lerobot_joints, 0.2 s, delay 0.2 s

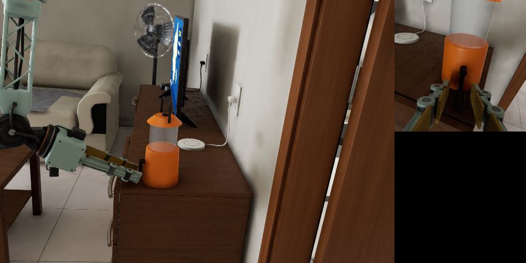R joints -71 76 117 50 -72 10, 513 640 38, 86 26 -43, 29 -96 0, 46. Torso joints 166. Camera 575 -318 505, 12 94 -32, 99 -10 10
{"j1.pos": -70.9, "j2.pos": 75.5, "j3.pos": 116.6, "j4.pos": 50.5, "j5.pos": -71.8, "j6.pos": 10.1, "grip.pos": 26, "t1.pos": 166.4}

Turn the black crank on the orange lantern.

{"j1.pos": -70.4, "j2.pos": 75.6, "j3.pos": 116.3, "j4.pos": 49.7, "j5.pos": -71.6, "j6.pos": 10.0, "grip.pos": 26, "t1.pos": 166.5}
